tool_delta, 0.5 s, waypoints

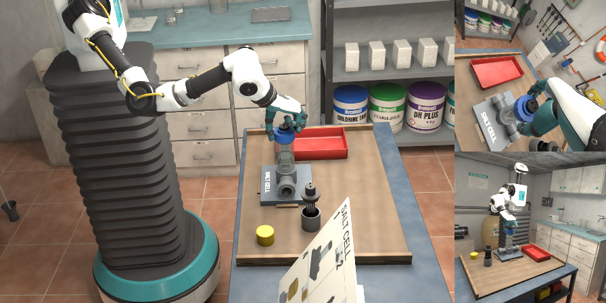R 81 746 1186, 0 100 -1, 89 0 45, 64, tips 16 7 125, 24 86 125, 7 86 126, -10 42 62, -21 40 56. Base. Camera 949, -6 56 83, 100 10 0

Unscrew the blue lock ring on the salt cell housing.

R501501500500501616499t500500500i500501500m500501500r500500503l500500503 B500500500
